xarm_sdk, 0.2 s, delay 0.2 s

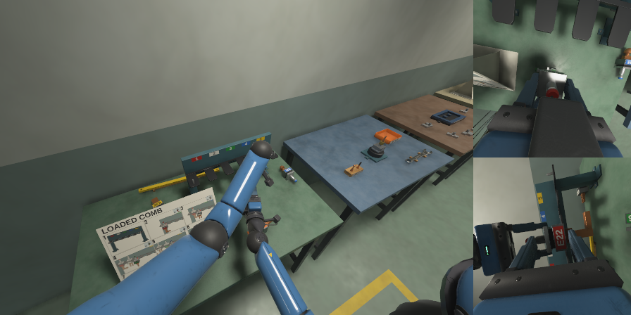R 603 -130 232, 100 -9 0, 0 0 -100, 63. L 649 -119 254, 30 12 -95, 34 -94 -1, 54. Base. Head -6 42. Camera 117 -10 874, 73 -8 -67, -11 -99 0
right.set_servo_cartesian([602.9, -130.0, 231.7, -90.3, 0.2, -95.0])
right.set_gripper_position(568)
left.set_servo_cartesian([649.0, -119.1, 254.3, -179.4, -18.8, 19.5])
left.set_gripper_position(486)
base.move(0.0, 0.0, 0.0)
head.move(-6.4, 42.3)

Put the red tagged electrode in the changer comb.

right.set_servo_cartesian([553.7, -170.0, 232.2, -96.4, 7.4, -102.4])
left.set_servo_cartesian([648.5, -114.9, 261.9, -179.5, -19.0, 19.6])
left.set_gripper_position(395)
base.move(0.1, 0.0, 0.0)
